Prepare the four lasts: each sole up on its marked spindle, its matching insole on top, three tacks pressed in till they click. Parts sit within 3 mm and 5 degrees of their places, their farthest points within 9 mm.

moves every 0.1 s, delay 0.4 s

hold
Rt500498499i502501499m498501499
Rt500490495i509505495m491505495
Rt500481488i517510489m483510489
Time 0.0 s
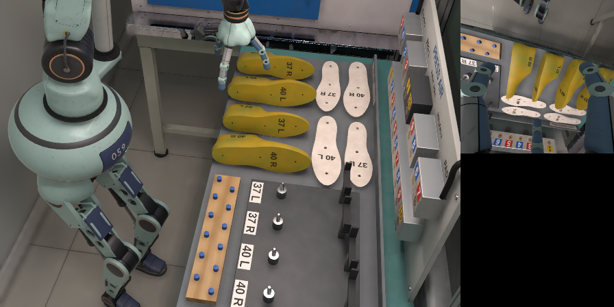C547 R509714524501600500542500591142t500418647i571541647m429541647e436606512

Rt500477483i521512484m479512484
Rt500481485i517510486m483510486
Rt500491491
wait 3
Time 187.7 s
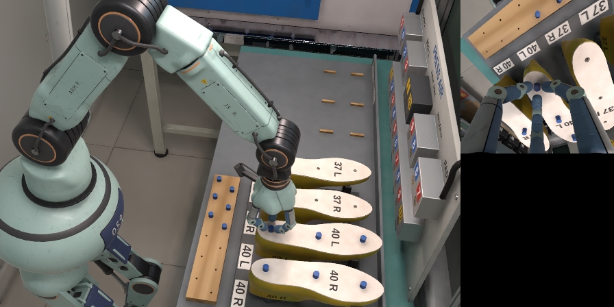C547 R527738418501600500593499536018t500483646i515509646m485508646e463618435

R468522528
R475535521
R482544513
R488546508
R491545505
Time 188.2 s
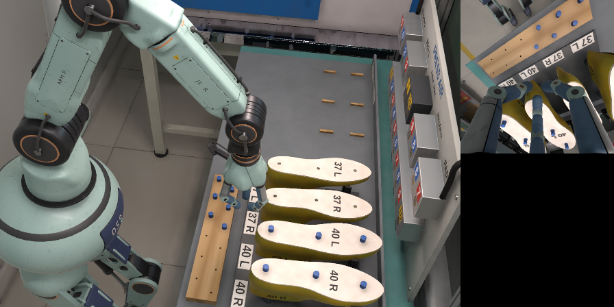C547 R512738433502600499593498536019t500482646i515509646m485509646e453611441

R495539503
R498531502
R500522501
R500515500
R499508499
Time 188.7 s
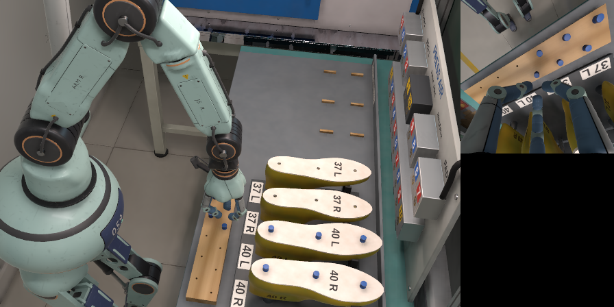C547 R502760440501600500593499536019t500482646i515509646m485509646e465619442

hold
R500500500
hold
hold
hold
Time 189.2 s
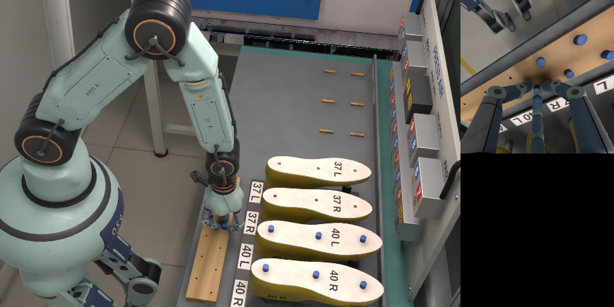C547 R502772440501600500593499536019t500482646i515509646m485509646e475627442

Rt500504500i497498500m503498500
hold
Rt500504500i496498500m504498500
Rt500504500i496498500m504497500
Rt500504500i496498500
Rt500499500i499500500m500499500
Rt500503498i496498497m505497497
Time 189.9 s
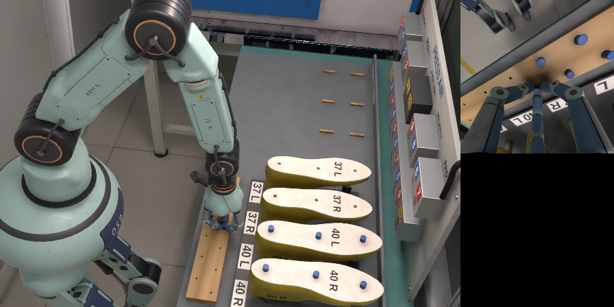C547 R502772440501600500593499536013t500486646i513507646m487508646e475627442

Rt500506497i492496495m509495495
Rt500507497
Rt500506497
hold
hold
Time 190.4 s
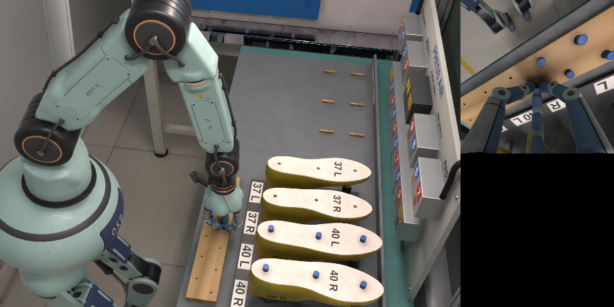C547 R502772440501600500593499536009t500487646i511506646m489506647e475626442

R500490500t500509495i489493493m512493492
R500480500t500513493i484490489m518490488
R502470500t500513493i483490489
R505463500
R507456500m517490489
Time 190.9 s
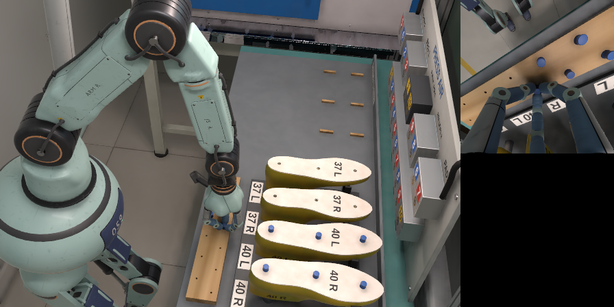C547 R502771440501600500593499536008t500488646i510506646m489506646e475627442

R509452500t500513493i484491490
R515451500
R522456499
R533465498
R543477496
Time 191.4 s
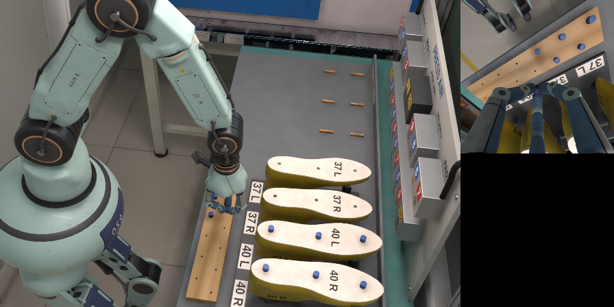C547 R504751440502600500593498536007t500489646i510505645m490506646e461616443

R550488496
R552497496
R552500495
R553501495
R552501496
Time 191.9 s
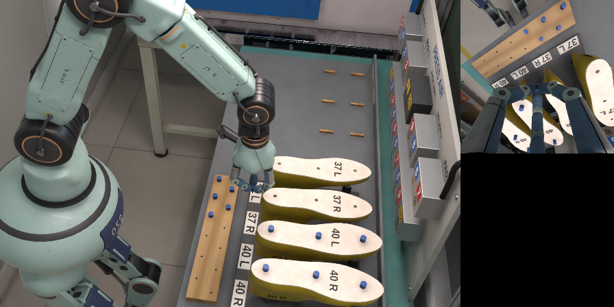C547 R521732439501600500593499536007t500489646i510505645m490506646e453612443

R552501496
R552501495
R552501495
R550500496
R543501497
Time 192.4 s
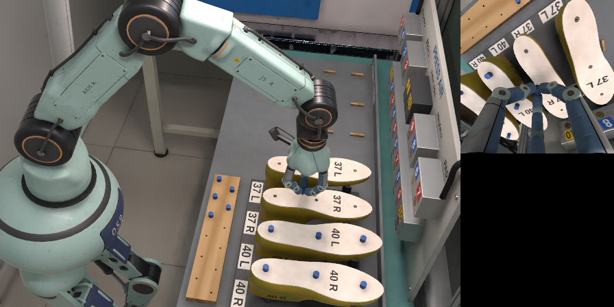C547 R549731437501600500593500536007t500489646i510505645m490506646e472624442

R530507498
R516512498
R506509499500500500500
hold
hold
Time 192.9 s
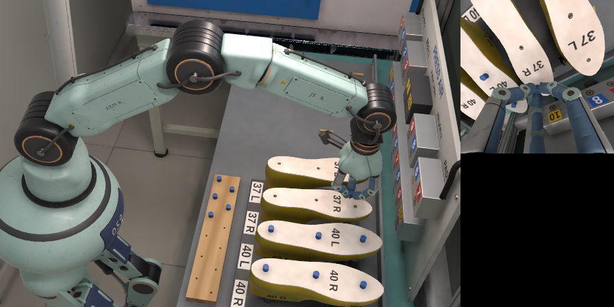C547 R575732434500600500593500536007t500489646i510505645m490506646e490645441

hold
hold
R500502500499501499500
R500505501
R499506501
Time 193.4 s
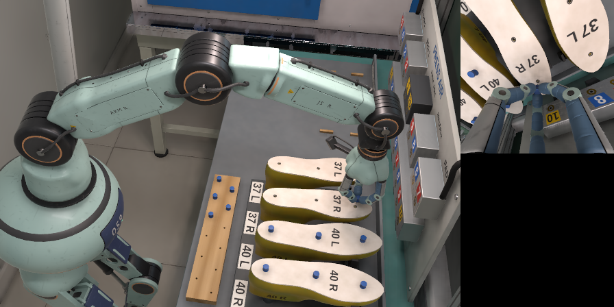C547 R577735434500600500593500536007t500489646i510505645m490506646e493651440

R500506500
R500504499
R500503499
hold
R499502500
R499503500
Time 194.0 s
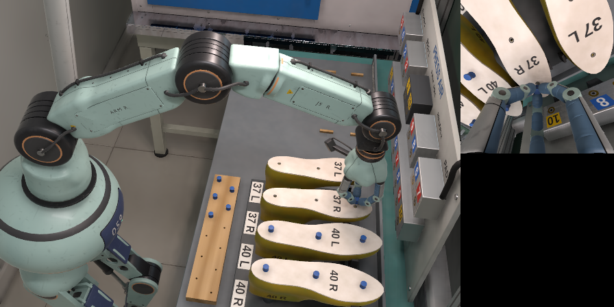C547 R577737434501600499594499535007t500489646i510505645m490506646e493651441

R500503500
R500502500
R500501500
hold
hold
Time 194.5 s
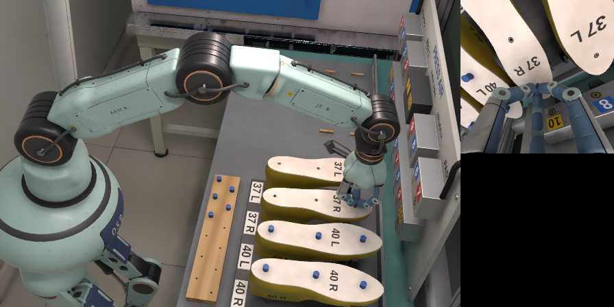C547 R577739434501600499594499535007t500489646i510505645m490506646e493651441

R500504500
R500507500501499500500
R500508500
R500506500
R500505500
hold
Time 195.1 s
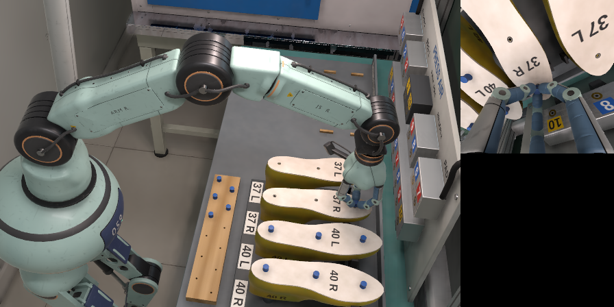C547 R577740434501600499594499535007t500489646i510505645m490506646e494651441

hold
R500502500500500501500t500507497i492495496m509494495
R500500500t500500499i499500500m501500500
Rt500498500i502501500m498501500
Rt500497500i503502500m497502500
hold
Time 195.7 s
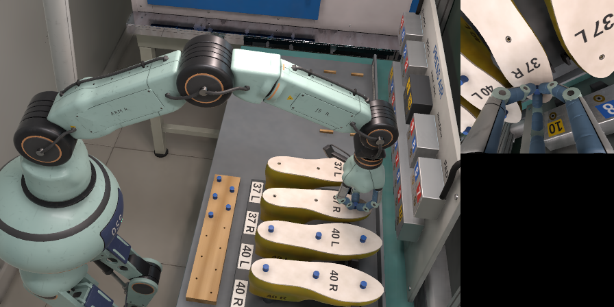C547 R577742434501600500593499536007t500489645i510505645m490506645e494652440

R500500500
Rt500498500m499501500
R500498500i501501500m499501500
R499491500t500498501i502501501m498501501
R497483501
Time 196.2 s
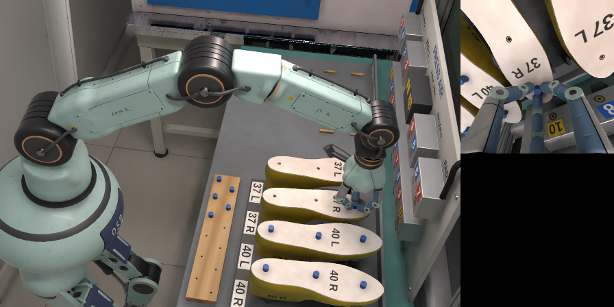C547 R577742434501600500593499536014t500485646i513507646m487508646e494652440

R484484503
R470490505t500499500
R458495508
R451498509500501501500
R448499509
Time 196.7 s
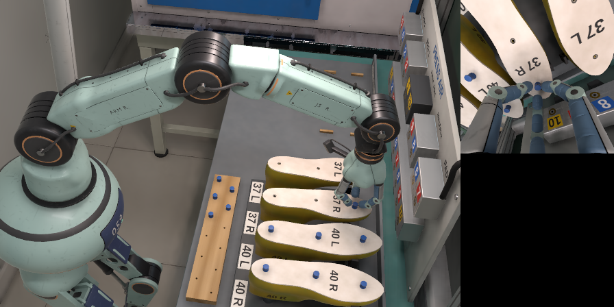C547 R576737434501600500593499536018t500483647i515508646m485509647e493650440

R448500509
R448500509
R448500510
R447500510
R448500509
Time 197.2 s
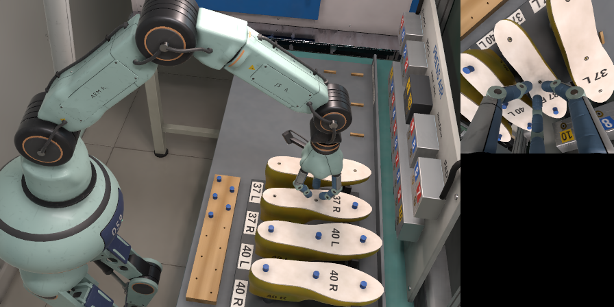C547 R551735439501600500594499535019t500482646i515508647m485509647e478630442

R449501509
R449503509
R451512509
R456522508
R465534507
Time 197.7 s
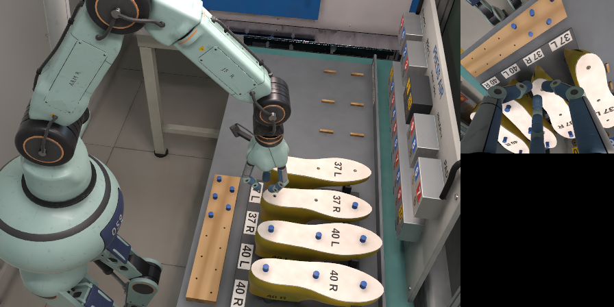C547 R523735444501600500594499535019t500482646i515508647m485509647e460615445

R474542505
R479545504
R483544503
R489539502
R495532501
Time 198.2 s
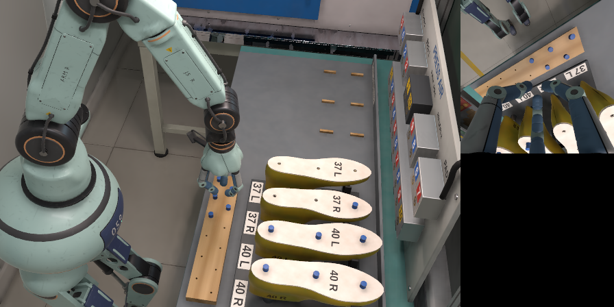C547 R500748449501600500594500535019t500482646i515508647m485509647e452611446

R499524500
R500516500
R500508500
hold
hold
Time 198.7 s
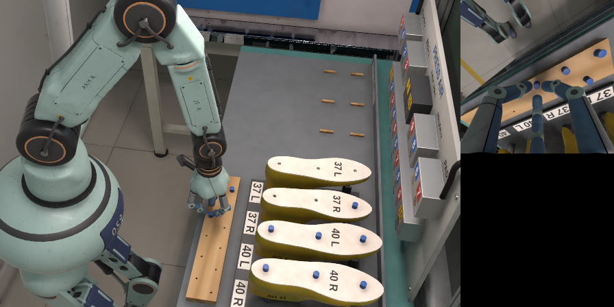C547 R493769450500600500594500535019t500482646i515508647m485509647e469622447

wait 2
Rt500505500i496498500m505497500
hold
Rt500505500i495498500m505497500
Rt500505500i495498500m505497500
Rt500500499i495497500m501499499
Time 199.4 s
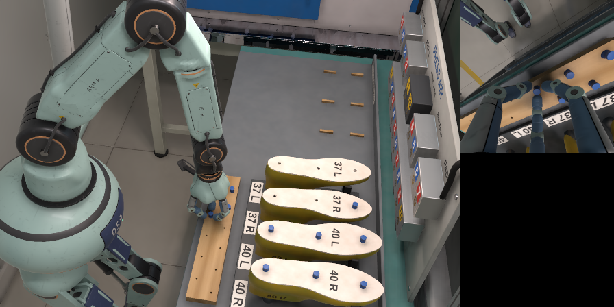C547 R493772450500600500594500535019t500482646i515508647m485509647e473625447

Rt500502498i497498498m504497497
Rt500506497i493496495m509495495
Rt500506498i495497496m508496496
hold
Rm506496497
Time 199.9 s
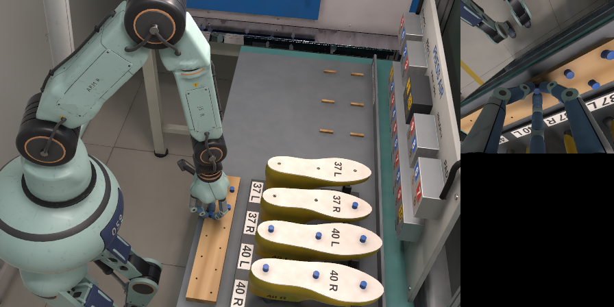C547 R493772450500600500594500535010t500486647i510506648m489507648e473625447

hold
hold
R500491500t500507496i491495495m510493494
R501481500t500510495i487493493m514491492
R504472499i487493492
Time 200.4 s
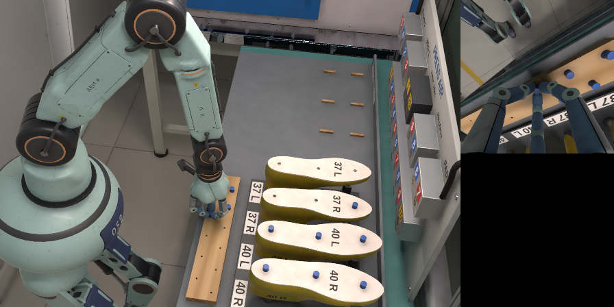C547 R493772450500600500594500535009t500487647i510506646m490506647e473625447

R507466498t500510495
R511459498
R514455498t500512494i486492491m515490490
R518455497t500513493i485491490m517489489
R522456497t500515492i483490488m519488487
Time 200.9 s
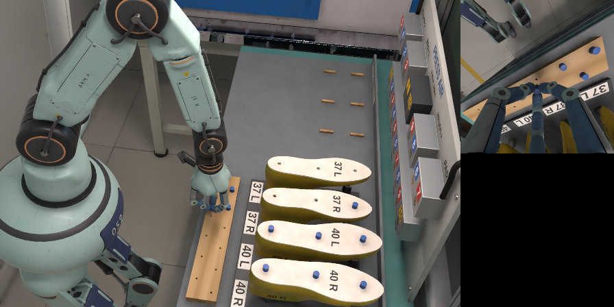C547 R495762449500600500594500535007t500488646i510506646m490506647e466620447

R530464496i483490489
R539473494
R546483492
R548493492
R549499492t500513494i485491491m517489489
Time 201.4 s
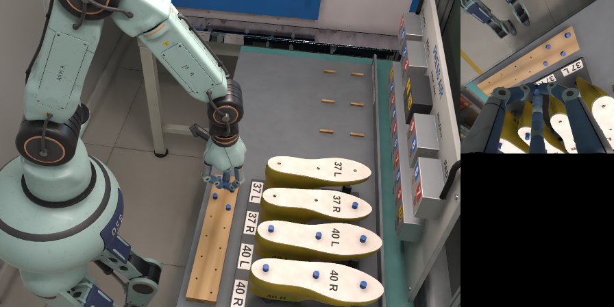C547 R504738448500600500594500535007t500488646i509505646m490506647e449609446

R549500492t500514492i484490489m519488487
R550501492t500512493i486491491m516490489
R550501492t500514493i484490490m518489488
R546501493t500514492i483490489m518488487
R540502494
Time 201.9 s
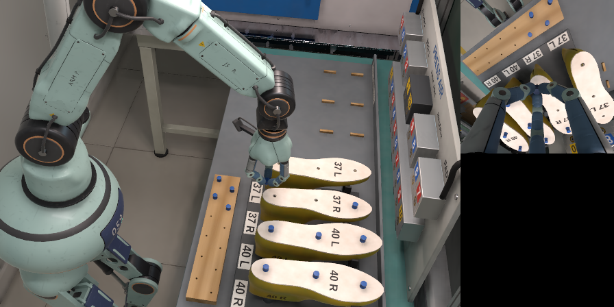C547 R529732444499600500594501535007t500488646i509505646m490506647e459615445

R526508496499499499500
R513512498499499498500t500512494i486492491m515490490
R505509499t500511495i488492493m513491492
Rt500510495i489493493
hold
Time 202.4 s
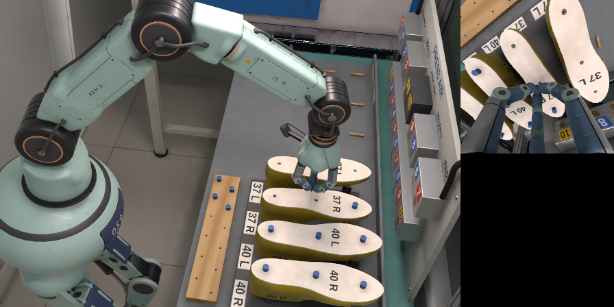C547 R553732440499600500594501535007t500488646i510505646m490506646e476628443

hold
hold
R499502501
R499505501501500500500
R500506500
R500506499
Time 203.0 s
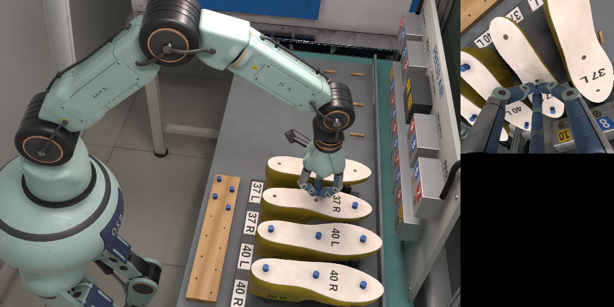C547 R556735439501600499593499536007t500488646i510505646m490506647e479631443

R500507500
R500507500
R500504500
hold
hold
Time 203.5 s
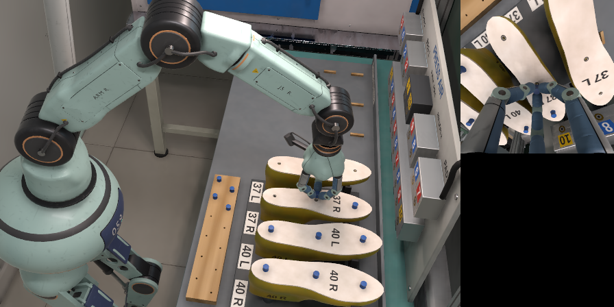C547 R555738439501600500593499536007t500488646i510505646m490506647e480632443

R500504500
R500507500
R500507500
R500505500
R500505500t500512494i487492492m514489491
Rt500513493i485491491m516488489
